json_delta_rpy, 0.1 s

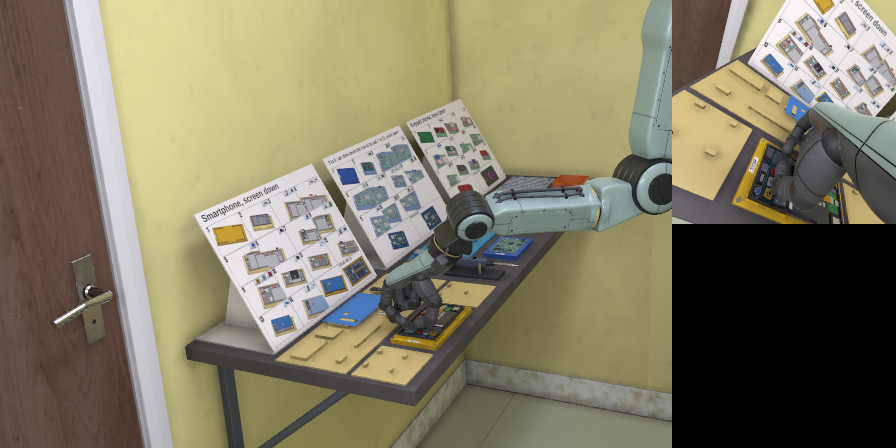R 498 281 18, 0 0 -100, 100 -7 0, 5, tips 22 38 129, 24 72 131, 8 53 77, -13 51 69. Base. Camera -142 1501 649, 52 -80 -29, -85 -52 -9

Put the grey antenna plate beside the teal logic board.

{"arm": {"position": {"x": 0.4, "y": 0.1, "z": -0.3}, "grip": 0.00}}
